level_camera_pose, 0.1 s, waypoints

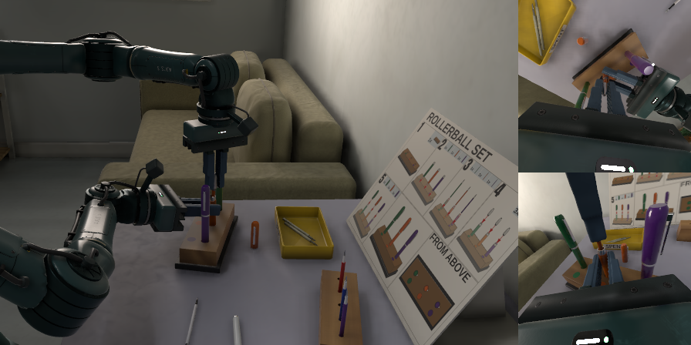R -70 466 919, 88 19 43, 44 -1 -90, 13. L -66 411 921, -1 100 1, -85 0 -53, 11. Base. Camera 548, 2 39 92, 100 -5 0
R482617480588519543544499410013 L484603480499600501415500447011 B500500500

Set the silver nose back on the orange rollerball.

R483617479588520542543498410000 L483603480499600501415500447000
